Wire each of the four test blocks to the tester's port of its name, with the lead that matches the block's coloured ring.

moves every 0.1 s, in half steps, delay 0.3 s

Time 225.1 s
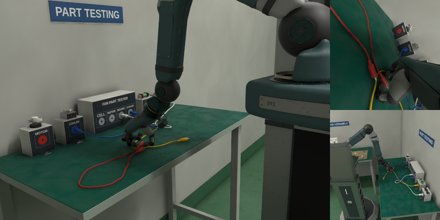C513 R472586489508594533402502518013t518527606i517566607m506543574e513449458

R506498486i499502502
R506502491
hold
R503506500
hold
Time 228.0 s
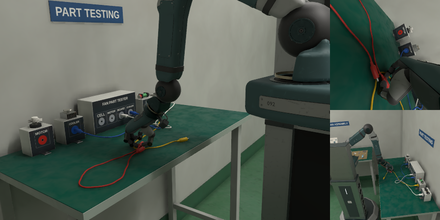C513 R472586487508594533402503517001t518535606i518559607m506543566e513448457

R503484500m500501498
R501462504501498499500
R492440520506488489500t501512494i502488494
R482428536508478477500t500508496i501492496m500501499
R476428550511470472500t500506497i501493497
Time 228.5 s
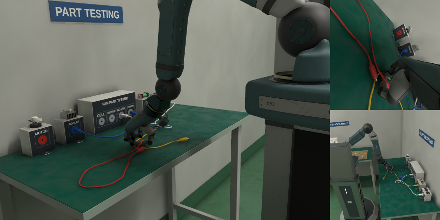C513 R472582487509594533401503516002t518535606i518558608m506544563e515445455

R474436558511464469500
R471452564511458466500t501507496i502492496
R469470565510456465500t501509495i502491495
R470486568507454465500t501510494i502490494
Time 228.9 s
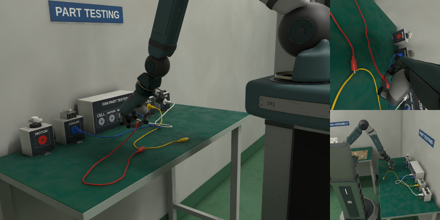C513 R468567497518588544403522496002t518535606i518558608m506545562e522437452

R470496568507452467500t501512494i502488493
R472506568505450469500t501513493i502487492
R474512567501452470500t501514492
R475518562500454475500i501486492
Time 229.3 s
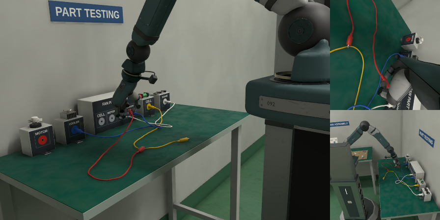C513 R461562512523580556419547466002t518535606i519558608m506545562e519442457

R478522557500458477500t503514493
R483518545498466484500
R488514533498476490500
R492508520499486493500
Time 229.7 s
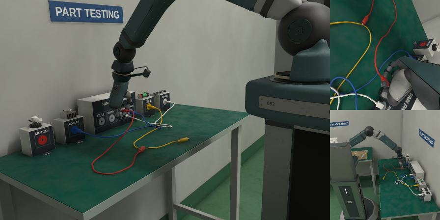C513 R455566526517575563446561442002t516535606i518558609m506545562e513456465

R496504510500492497500t502513493i503488492
R499502504500496500500t501509496i502492495
Rt501507497i502493496
R500500500500500500500
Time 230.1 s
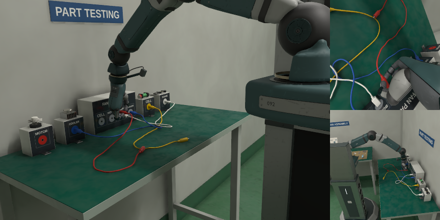C513 R453568531513575565458563435002t518535607i518558609m506545562e511463468

hold
Ri500493496
hold
hold
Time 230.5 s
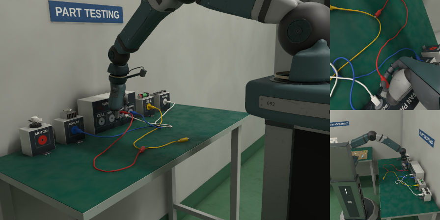C513 R453568532513575565459564435002t518534607i519557608m506545562e511463468

hold
hold
R490516507500496500500
R479534513501494499500
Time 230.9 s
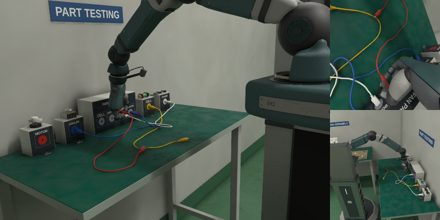C513 R453568532513575565459564435002t519534607i518557608m506545562e511463468

R472538517501494499500
R472528517501494501500
R483516509
Rt500507496
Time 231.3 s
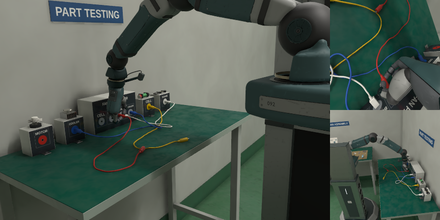C513 R449574534512575565461564434002t519534607i518557608m506545562e509471470

hold
R500498500
hold
R499500501500498500500
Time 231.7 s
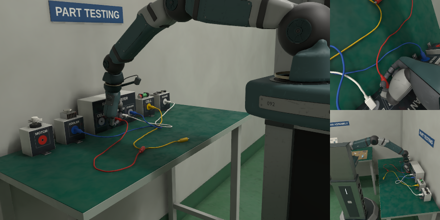C513 R447576535510574566462564434002t518534607i518557608m506545562e508475470

R497500503500496500500
R494500506
R490498507
R493500504
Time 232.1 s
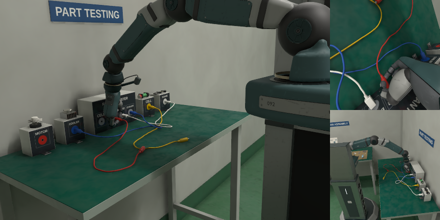C513 R446576536509574566463564433002t518534607i518557608m506545562e508476471

R494500503
R497502500500498500500
R496502499
R496500501
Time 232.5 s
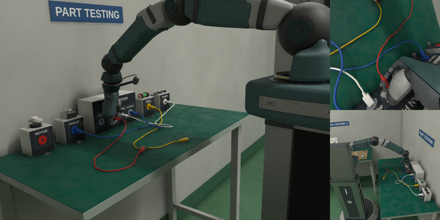C513 R445576537509574566463564433002t518534607i518557608m506545562e507478471

R496498504t500508496
R497500506t500510495i502492495
R496500504t500511494i502490494
Rt500512493i502489493
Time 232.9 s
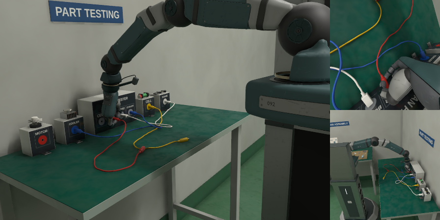C513 R444576537509574566464565433002t519534607i518557608m506545562e507479471

Rt500514492i502488493
Rt500515491i503487492
hold
R497498503t500518489i503484490m500500501
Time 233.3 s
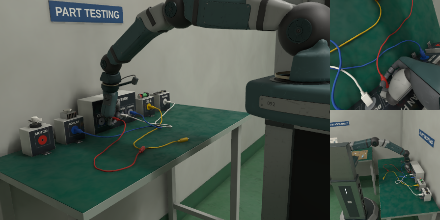C513 R444576537509574566464565433002t520534607i518557608m506545562e507480471

R494500506t501523484i505479485
R493500507t501524484
R492502509i504478484
R490500510i505478484
R490500510
R487498510501500501500
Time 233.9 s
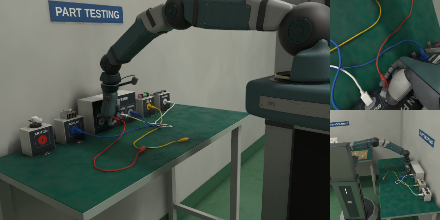C513 R443576537509574566464564433002t520535607i519557608m506545563e507481471

R486496509
R486492506
R489492509
R493494513
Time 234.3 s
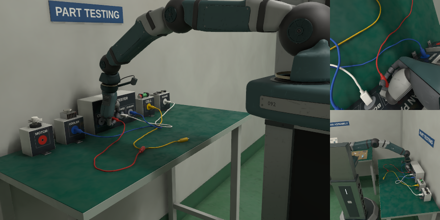C513 R443576538509574566464564433000t522536606i519557608m506545563e506483471

R496500513501502501500
R494502514
R493506510
R490506507
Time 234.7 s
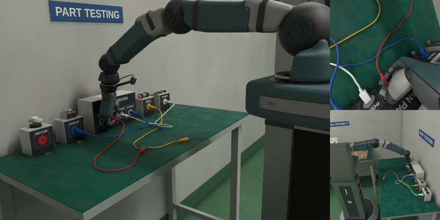C513 R442576538509574566464565433000t522536606i519557608m506545563e506484471

R489504506500500500500
R487500504500498500500
R489500506
R492500509
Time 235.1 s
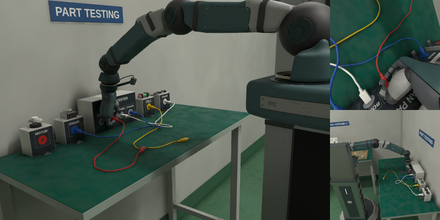C513 R442576538509574566463564433000t523536606i519557607m506545563e506485471

R493500510501502501500
hold
hold
R490498510
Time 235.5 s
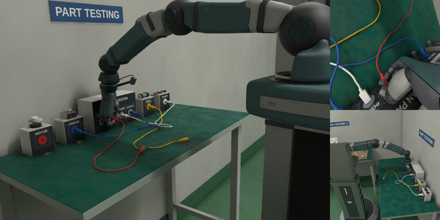C513 R442576538509574566464564432000t523536606i519557607m506545563e506484471

R489498511
R487498513
R486498514
R483494511
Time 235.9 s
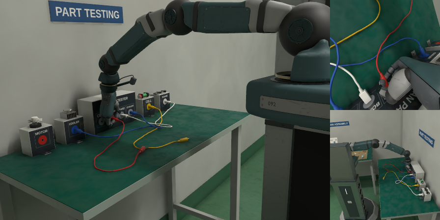C513 R442576538509574566464564432000t523536606i519557607m506545563e506485472

R483492509
R487492513
R490492516
R492496520
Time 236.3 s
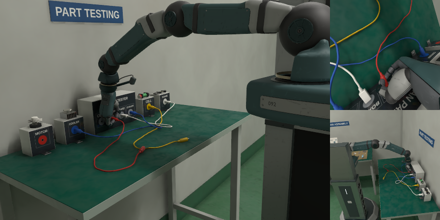C513 R442576539509575566464564432000t524536606i519557608m506545563e506486472

R490502518
R487504513
R487506510
R485502507
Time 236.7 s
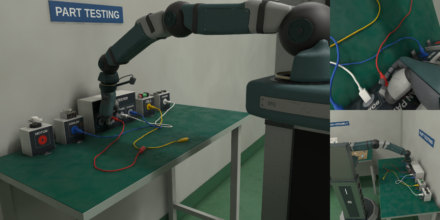C513 R442576539509574566464565432000t524537606i519557608m506545563e506486472

R483498506501500501500
R486498509
R489498511
R489498514501502501500
